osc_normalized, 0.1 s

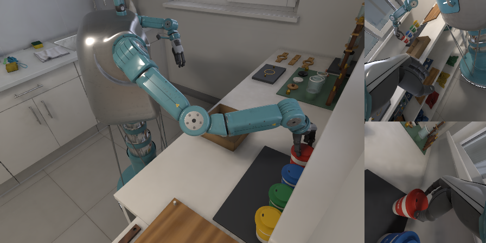R 583 -543 129, 10 -23 -97, 94 35 1, 35, tips 15 13 124, 15 81 125, 6 44 63. L 327 248 164, 0 0 -100, -18 98 0, 29, tips 15 -25 124, 21 -69 125, 4 -69 125. Base. Camera 53 -985 743, 16 76 -63, 96 -27 -7

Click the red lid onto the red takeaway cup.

[0.000, 0.000, 0.000, 0.000, 0.000, 0.000, 0.59, 0.000, 0.000, 0.000, 0.000, 0.000, 0.000, 0.000, 0.000, 0.000, 0.000, 0.000, 0.000, 0.000, 0.000, 0.000, 0.38, 0.000, 0.000, 0.000, 0.000, 0.000, 0.000, 0.000, 0.000, 0.000, 0.000, 0.000, 0.000]
